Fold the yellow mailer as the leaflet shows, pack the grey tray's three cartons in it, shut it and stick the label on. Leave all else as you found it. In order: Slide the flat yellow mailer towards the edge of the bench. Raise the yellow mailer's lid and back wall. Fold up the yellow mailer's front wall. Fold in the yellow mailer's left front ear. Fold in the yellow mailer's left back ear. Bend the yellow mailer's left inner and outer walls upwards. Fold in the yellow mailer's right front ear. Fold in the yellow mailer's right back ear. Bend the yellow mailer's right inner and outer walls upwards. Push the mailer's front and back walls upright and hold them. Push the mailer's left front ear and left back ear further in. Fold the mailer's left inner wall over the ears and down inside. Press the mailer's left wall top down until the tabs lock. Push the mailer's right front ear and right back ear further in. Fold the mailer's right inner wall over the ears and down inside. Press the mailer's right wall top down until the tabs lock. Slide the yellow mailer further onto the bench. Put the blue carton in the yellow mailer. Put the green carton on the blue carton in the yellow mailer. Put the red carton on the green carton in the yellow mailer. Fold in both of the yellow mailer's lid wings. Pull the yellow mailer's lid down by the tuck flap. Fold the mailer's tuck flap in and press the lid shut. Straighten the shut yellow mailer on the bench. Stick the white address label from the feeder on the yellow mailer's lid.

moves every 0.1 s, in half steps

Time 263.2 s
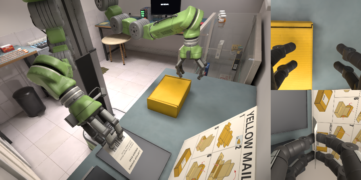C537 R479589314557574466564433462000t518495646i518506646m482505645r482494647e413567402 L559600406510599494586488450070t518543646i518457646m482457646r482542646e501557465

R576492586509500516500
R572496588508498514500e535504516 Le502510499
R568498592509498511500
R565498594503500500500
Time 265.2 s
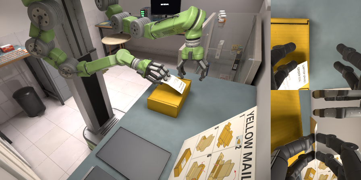C537 R527599401583527452523404486000t518495646i518506646m482505645r482494646e398592433 L560600403510599494586488450070t518543646i518457646m482457646r482542646e502555463

hold
hold
hold
R497498500
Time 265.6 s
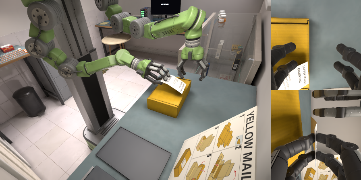C537 R527599400583527452524404486000t518495646i518506646m482505645r482494646e398592433 L559600403510599494586488450070t518543646i518457646m482457646r482542646e502555463

hold
hold
hold
R494510502502504506500e504486499 Le498490501
R491520504507506512500 L495500496
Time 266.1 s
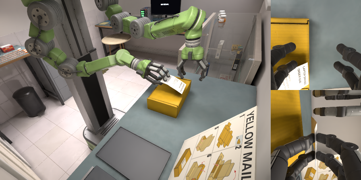C537 R527600400582529451525404485000t518495646i518506646m482505645r482494646e398591433 L559600403510599494586488450070t518543646i518457646m482457646r482542646e502554463

R489524506509506516500 L484508472
R486524508511504517500 L470520447
R484520509511502517500 L463520432
R483518511511500517500 L461526436
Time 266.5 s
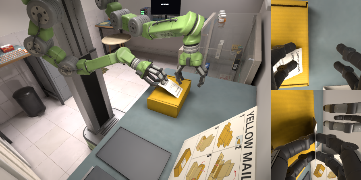C537 R524606402577542451535409477000t518495646i518506646m482505645r482494646e399588433 L555604394510599494586489450070t518543646i518457646m482457646r482542646e500551457

R488510507 L466536456499500498500
R494502505502500503500 L474546479
L485546497
Rm500489496r500523486 L492536503
